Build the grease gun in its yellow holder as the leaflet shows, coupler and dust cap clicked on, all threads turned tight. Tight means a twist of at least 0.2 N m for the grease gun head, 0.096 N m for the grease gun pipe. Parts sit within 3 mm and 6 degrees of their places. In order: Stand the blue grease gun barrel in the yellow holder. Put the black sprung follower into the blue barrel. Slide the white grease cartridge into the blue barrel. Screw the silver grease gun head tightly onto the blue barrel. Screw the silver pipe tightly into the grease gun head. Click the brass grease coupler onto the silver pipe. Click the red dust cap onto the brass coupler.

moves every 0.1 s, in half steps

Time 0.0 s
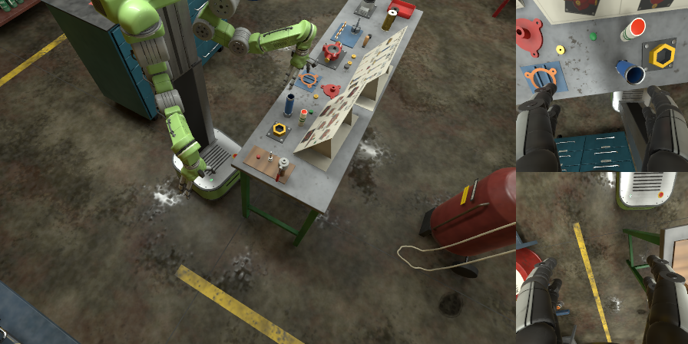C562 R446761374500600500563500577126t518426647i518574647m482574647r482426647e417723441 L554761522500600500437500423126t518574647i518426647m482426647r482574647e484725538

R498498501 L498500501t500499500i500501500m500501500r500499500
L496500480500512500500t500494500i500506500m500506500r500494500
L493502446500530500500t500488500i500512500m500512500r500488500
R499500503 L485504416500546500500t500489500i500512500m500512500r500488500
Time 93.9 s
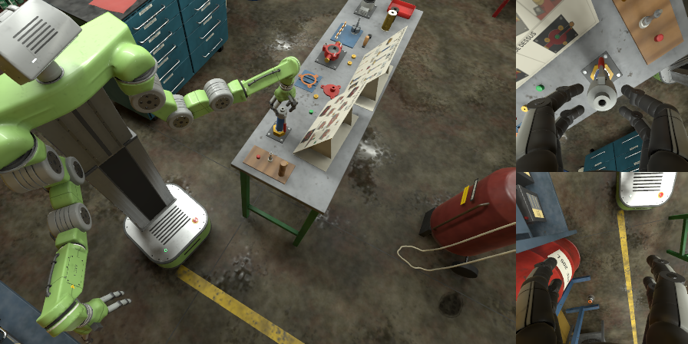C562 R386761251500600500564500577126t518426647i518574647m482574647r482426647e357723318 L536769475499600500408499462052t518534646i518466646m482466646r482534646e466713444

L496528499t500496500i500505500m500504500r500495500
L497516499t500496500i500505500m500504500r500495500
Lt500496500i500505500m500504500
Lt500496500i500505500m500504500r500495500
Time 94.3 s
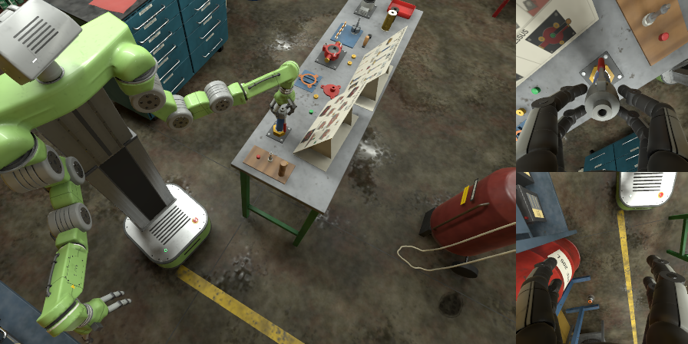C562 R386761251500600500564500577126t518426647i518574647m482574647r482426647e357723318 L536773475499600500408499462042t518530646i518472646m482470646r482529646e466715444

L496498501t500496500i500505500m500504500r500495500
Lt500496500i500505500m500504500
Lt500499500i500499500m500504500r500496500
Lt500501500i500499500m500504500r500499500
L497498499500502500500m500504500r500501500
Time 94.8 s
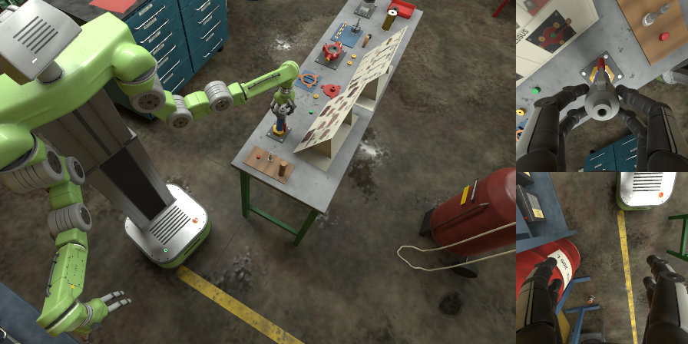C562 R386761251500600500564500577126t518426647i518574647m482574647r482426647e357723318 L535773475499600500408499462038t518527646i518473647m482475646r482525647e465715444

L497498499500520500500t500499500i500502500m500501500r500499500
L497500499500540500500t500488497i500518495m500515495r500483495
L497500499500558500500t500480494i500529489m500526490r500471489
L497498499500570500500t500479492i500531487m500528488r500471488
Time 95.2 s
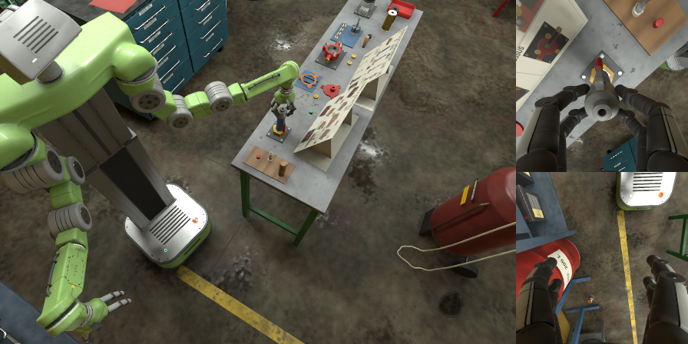C562 R386761252500600500564500577126t518426647i518574647m482574647r482426647e357723318 L536773475499600500401499486034t519525646i518475646m482478646r482522646e466716444

L497498499500576500500t500479492i500532486m500528487r500472487
L497498499499576498500t499477491i500535484m500531486r500469485
L496498499499566498500t499475489i500538481m500534483r500465482
L496498501500552500500t499474489i500540480m500535482r500465482
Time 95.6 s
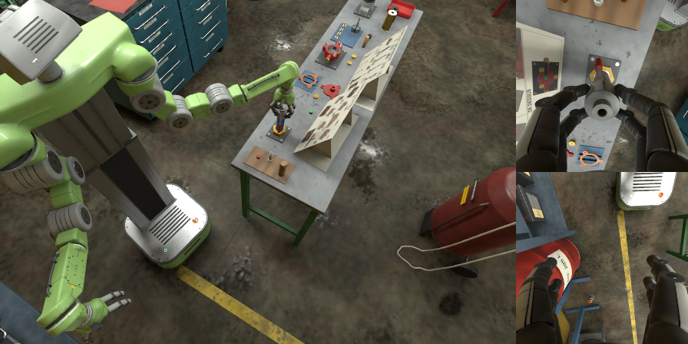C562 R386761251500600500564500577126t518426647i518574647m482574647r482426647e357723318 L536773475500600500407500538033t520524646i518475646m482479645r482521645e465719444

L496498501500542500500
L496498499500538500500
L496498499502534499500
L496498499502528499500
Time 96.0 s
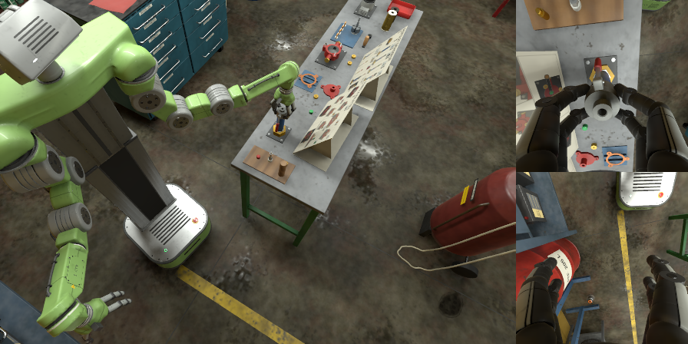C562 R386761251500600500564500577126t518426647i518574647m482574647r482426647e357723318 L536773475500600500421500561033t521524645i518475646m482480645r482521645e466720444

L496498499500522500500
L496498499500518500500
L496498499500512500500i501540480m501533483r501465482
hold
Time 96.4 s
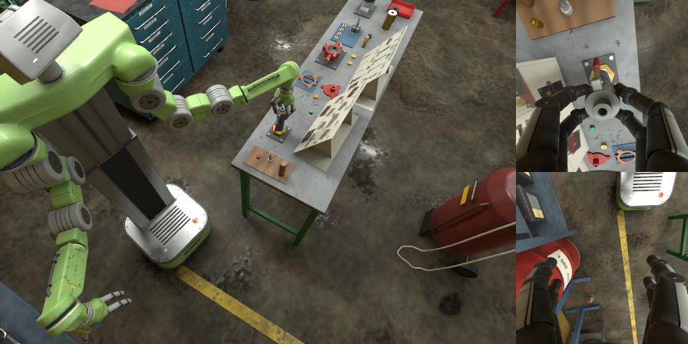C562 R386761252500600500564500577126t518426647i518574647m482574647r482426647e357723318 L536773475500600501428500570033t521524645i518475646m482481645r482520645e466720444

Lt497474489i501539481m501532484r501466483
L493498498500504500500i501540481m501532484r501466483
Li501540481m501532484r501466483
Li501540481m501532484r501466483
Li501540480m502532483r502466483
Li502540480m502532483r502466483
Lt498480493i501531487m501525489r501474489
Lt499493498i501511497m501509497r501491497
Lt500501500i500500501m500499500r500501500
L495496498t500501500i500499500m500499500
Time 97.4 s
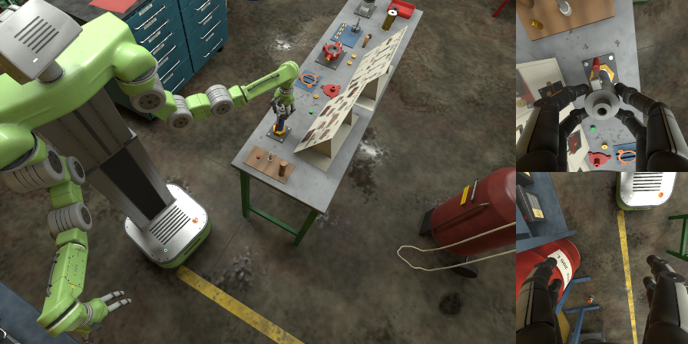C562 R386761252500600500564500577126t518426647i518574647m482574647r482426647e357723318 L536773476500600500429500571037t521525646i518472647m482479645r482522646e465720444

Lt500502500i500499500m500499500r500501500
L495498498t500502500i500499500m500499500r500501500
Lt499506500i500496499m500493500r500507500
Lt498508500i500494499m500488500r500511500
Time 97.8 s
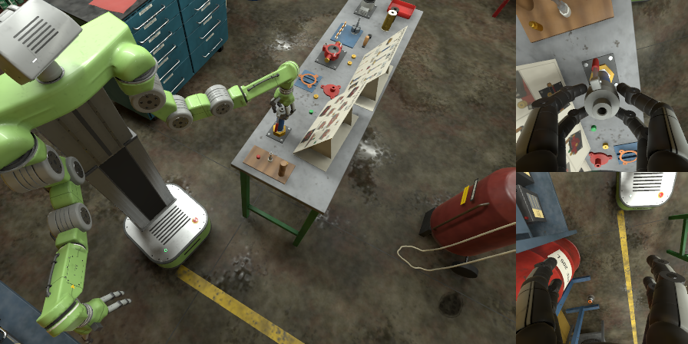C562 R386761251500600500564500577126t518426647i518574647m482574647r482426647e357723318 L536773475500600500430500571044t521530646i518470647m482475646r482526646e465720444

Lt498505501i500495500m500487501
Li500498500r500505500
Lt499500501m500498501r500501501
Li500501500
Lm500502500
L498494501t499498500i500502500m500503500r500498500
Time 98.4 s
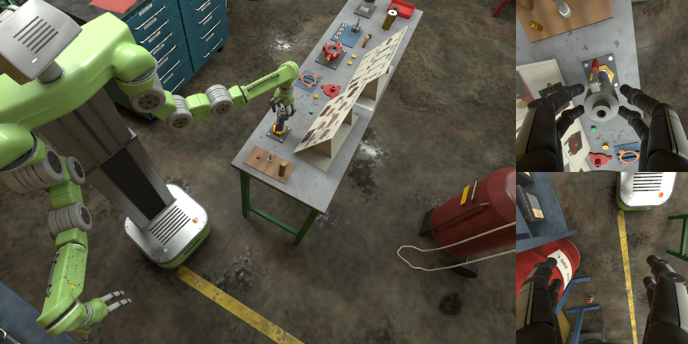C562 R386761251500600500564500577126t518426647i518574647m482574647r482426647e357723318 L535773475500600500430500571051t519533647i518467646m482466647r482533647e466720444

L496470501t500496499i500504499m500504499r500496499
L496444499t500492498i500510498m500510498r500490498
L495424491500496500500t500499500i500501500m500501500r500499500
L491422480500488500500r500502501
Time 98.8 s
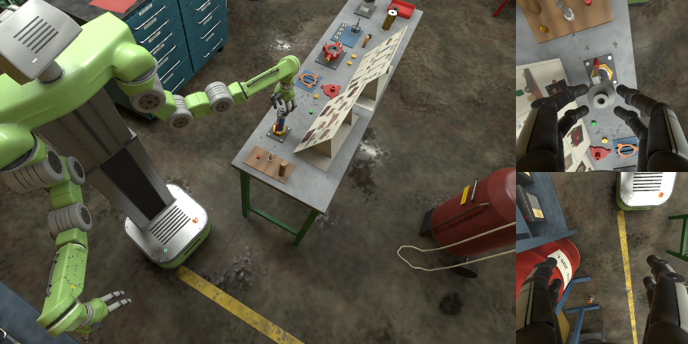C562 R386761252500600500564500577126t518426647i518574647m482574647r482426647e357723318 L535764475500600501429500570038t519527646i518473645m482473646r482526646e466715444

L484438453500472500500
L474466424498454501500
L470494407498444501500t500501500r500501500
L469514403498442501500
